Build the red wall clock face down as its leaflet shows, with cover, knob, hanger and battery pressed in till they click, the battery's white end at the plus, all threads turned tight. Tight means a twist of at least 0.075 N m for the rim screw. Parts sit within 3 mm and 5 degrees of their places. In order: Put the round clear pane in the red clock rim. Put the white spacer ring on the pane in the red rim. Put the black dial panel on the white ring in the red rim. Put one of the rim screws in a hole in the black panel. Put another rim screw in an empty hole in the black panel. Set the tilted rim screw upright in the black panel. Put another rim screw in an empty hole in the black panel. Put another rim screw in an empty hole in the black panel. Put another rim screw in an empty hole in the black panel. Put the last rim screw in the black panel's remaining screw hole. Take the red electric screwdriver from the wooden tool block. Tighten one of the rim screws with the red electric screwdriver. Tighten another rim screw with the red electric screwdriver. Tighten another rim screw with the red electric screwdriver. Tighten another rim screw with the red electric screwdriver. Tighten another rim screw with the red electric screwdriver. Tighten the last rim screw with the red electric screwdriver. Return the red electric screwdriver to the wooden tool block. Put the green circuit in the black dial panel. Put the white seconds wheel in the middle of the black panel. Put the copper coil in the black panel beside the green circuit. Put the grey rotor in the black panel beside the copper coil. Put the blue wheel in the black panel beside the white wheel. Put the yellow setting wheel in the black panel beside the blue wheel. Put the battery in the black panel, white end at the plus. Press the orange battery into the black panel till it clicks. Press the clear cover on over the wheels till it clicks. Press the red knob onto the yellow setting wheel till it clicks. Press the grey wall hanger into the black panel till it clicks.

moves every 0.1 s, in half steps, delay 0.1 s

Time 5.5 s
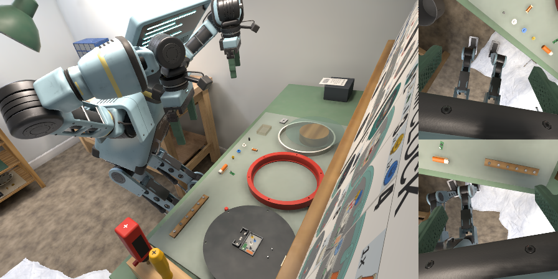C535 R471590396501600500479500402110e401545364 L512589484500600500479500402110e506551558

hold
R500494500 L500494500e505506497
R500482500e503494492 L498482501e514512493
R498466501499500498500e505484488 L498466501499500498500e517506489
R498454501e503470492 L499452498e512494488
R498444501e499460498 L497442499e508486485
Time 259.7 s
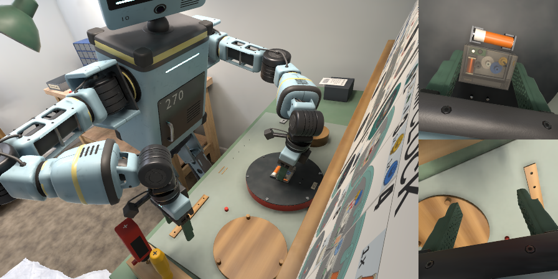C535 R459635348500600500430500571070e384565341 L538651404479595521561496579061e546583468

L501508502
L500508504
L499504507
L500502504496500500500
L500504504493500499500
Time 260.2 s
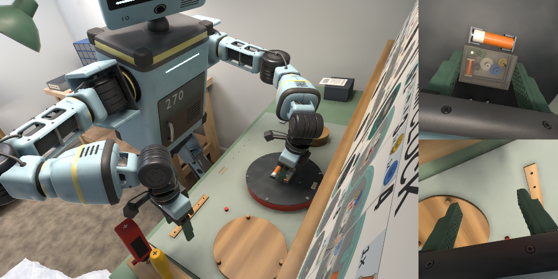C535 R459635348500600500430500571070e384565341 L538652404479595522561495579061e545584467

L499504503490500498500
L499506503491500500500
hold
hold
hold
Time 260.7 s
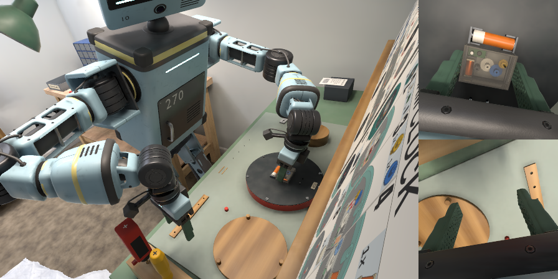C535 R459635348500600500430500571070e384565341 L538653404480597515560500580061e549585472

L501502502500502500500
L501504502
L500508500
L500512500
L500516500
L501520502
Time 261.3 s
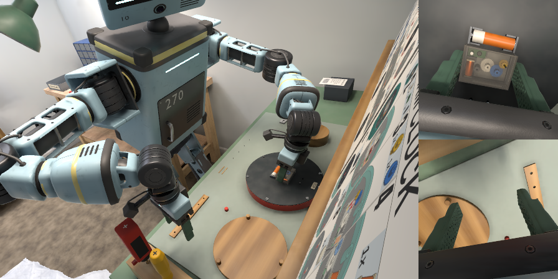C535 R459635349500600500430500571070e384565341 L538653404480597515561500579061e548585471

L501524502
L501524502
L501526502
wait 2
L501522502
L501516502
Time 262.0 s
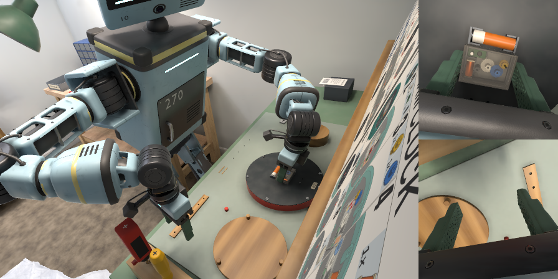C535 R459635349500600500430500571070e384565341 L538653404480597515561500579061e548585471

L501510502
L500502500
L502500499e503492501
L502498499
hold
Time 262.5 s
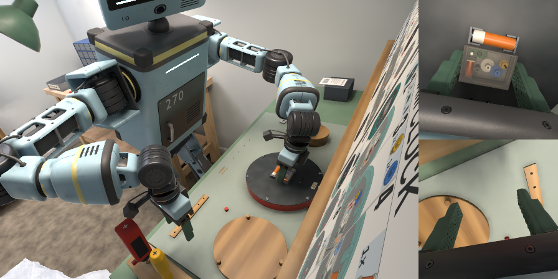C535 R459635348500600500430500571070e384565341 L538653404480597515561500579061e549585471

hold
L500498500500500500511
hold
hold
L500500500
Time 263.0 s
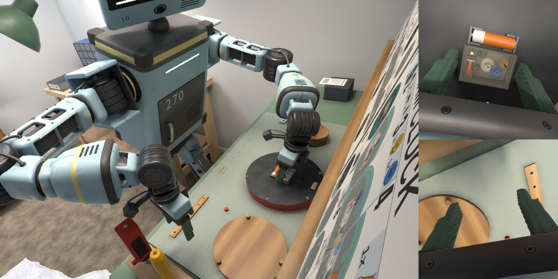C535 R459634348500600500430500571070e383565341 L538653404480597515561500579072e549584471

R504504505500496500460 L500500500
R514510515500490500460 L500496500
R527516532500478500460 L500488500
R542524549500466500471 L501480502
R554528560502458499500 L501474511499500498500
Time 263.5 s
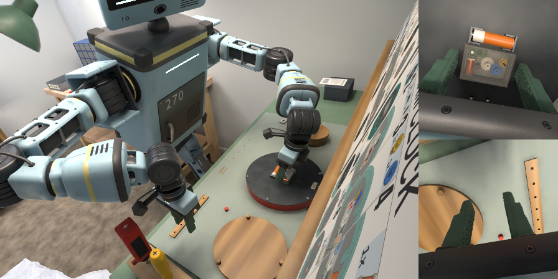C535 R463637353500600499422500562030e388566340 L538651404480597515561500579072e549584471

R562528568503452501500e594500483 L501472524
R564530571500450500500e603502487 L502472546496500497500
R564534571500450500500e604506494 L505476569495500494500
R557540566502454499500 L506480586494500492500
R550542556502458499500 L506482595494500492500
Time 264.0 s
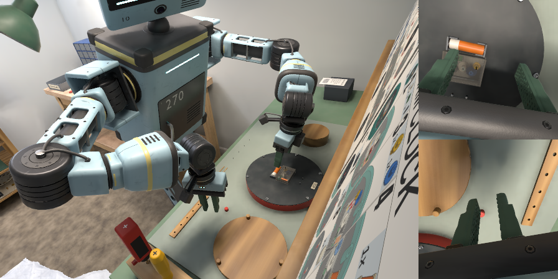C535 R480646372500600500402500522022e413567337 L539644416485598512561500579072e557580482

R536542542500468500500 L504486600494500492500e540482601
R523534524500480500500 L504484600493500490500
R511522513500490500500 L504484600493500490500
R502512504 L504484600494500492500
R500504500 L505484598494500492500
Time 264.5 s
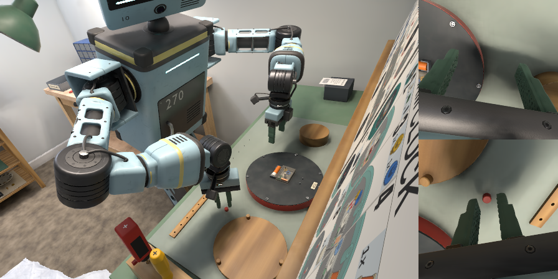C535 R487655380499600500400499501022e428572339 L540639445494600504561500579072e568575515

R500502500 L506486590494500492500
L505488573496500493500
L503492552498500496500
L502496530499500498500
hold
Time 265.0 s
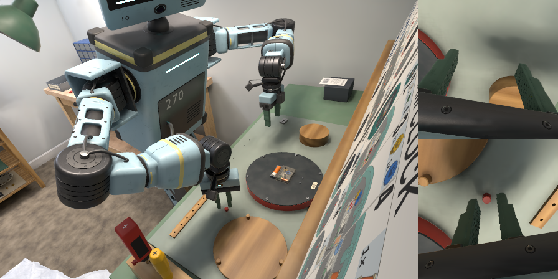C535 R487655380499600500400499501022e428572339 L541636462500600500561500579072e568573533

hold
hold
R502504499
R503508501501498497500
R503514501
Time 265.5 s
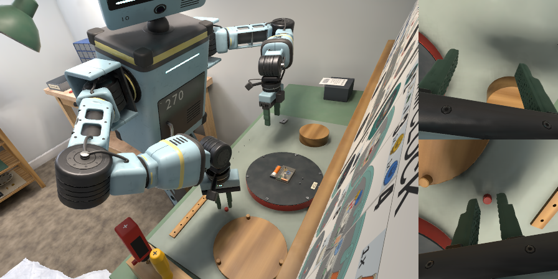C535 R487655380500600500400500501022e428572339 L541636463500600500561500579072e567573534

R503520501
R503522501
R500520500
R500514500
R500510500
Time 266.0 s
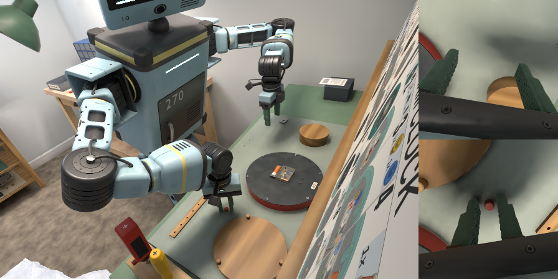C535 R488660380500600501400500500022e429575339 L541636463500600500561500579072e568573534

R500506500
hold
hold
R500500500500500500477
hold
hold
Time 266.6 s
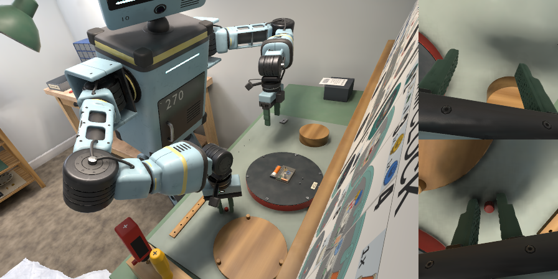C535 R488661380501600501400501500018e430576339 L541636463500600500561500579072e568573534

hold
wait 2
R500494500
R500486500
R505470502
R512454505
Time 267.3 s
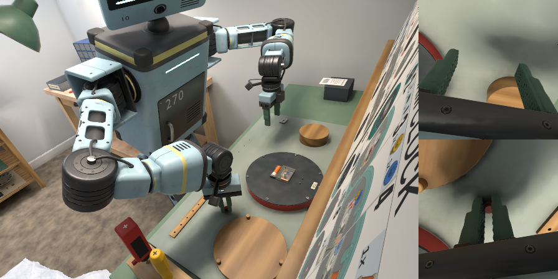C535 R488660380501600501400501500011e429575339 L541636463500600500561500579072e568573534

R529442513
R546442522e545468509
R569452531498500501500
R584466539
R593484544
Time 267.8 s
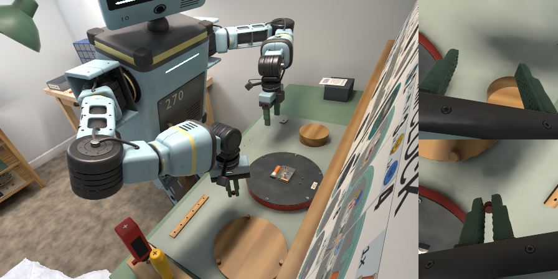C535 R498646385500600500400500500011e438568341 L541636463500600500561500579072e567573534

R596494546
R599498547
R596498546499500498500
R595496545e579502562
R593496544e572500565
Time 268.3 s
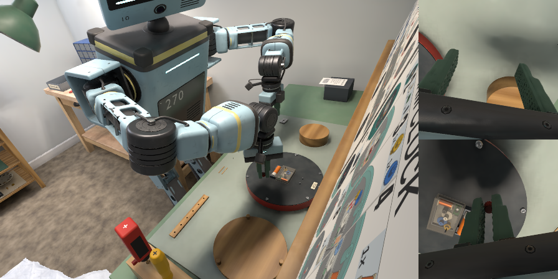C535 R523644398500600500400500500011e462570354 L541636463500600500561500579072e567573534

R576498536
R553504527
R529508513
R512508503
R504506498
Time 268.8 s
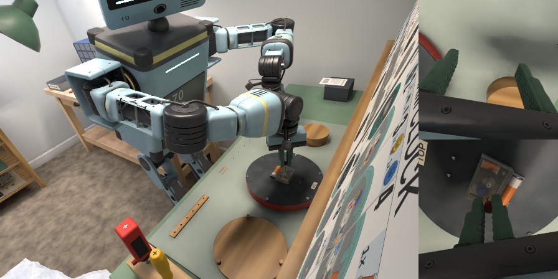C535 R541644406500600500400500500011e476572368 L541636463500600500561500579072e567573534

hold
R500500500
hold
R500500500
R499504503
R500508504
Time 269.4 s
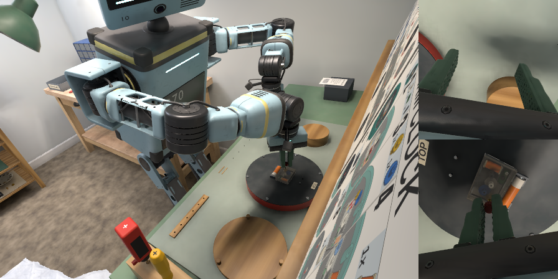C535 R541645406500600500400500500011e476572368 L541636463500600500561500579072e567573534

R500510504
R499508503
R498506501
R500506500
R499504498
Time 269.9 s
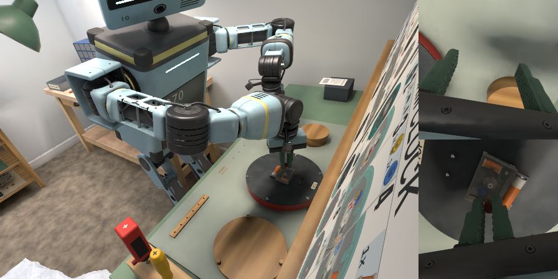C535 R541647407500600500400500500011e476573368 L541636463500600500561500579072e567573534

R499504498
hold
R500502500
R500502500
R501504502
